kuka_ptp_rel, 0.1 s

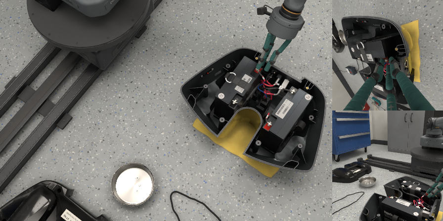R joints -11 -20 77 49 -54 89 -12, 640 137 177, 1 -53 -85, -50 73 -46, 17. Torso joints 124. Camera 842 -547 1529, -26 25 -93, 81 59 -6

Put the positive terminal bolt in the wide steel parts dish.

PTP_REL {A1 -0.04, A2 0.04, A3 0.05, A4 -0.07, A5 -0.02, A6 0.07, A7 -0.03}
GRIP(6.4)
